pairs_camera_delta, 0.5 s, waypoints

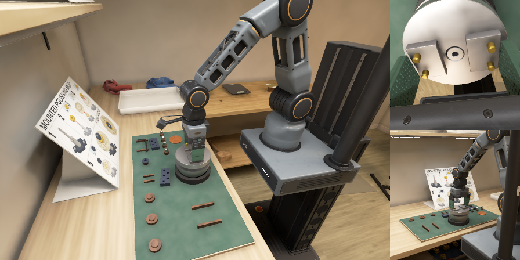R -6 59 681, -2 85 52, -27 -51 82, 94. Base. Camera 526, 2 -85 -52

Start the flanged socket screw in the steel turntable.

position x=-23 y=-20 z=-6 rotation rx=+0.2 ry=-9.7 rz=-5.9 grip=-43 | base forward=+0 left=+0 turn_left=+0.0
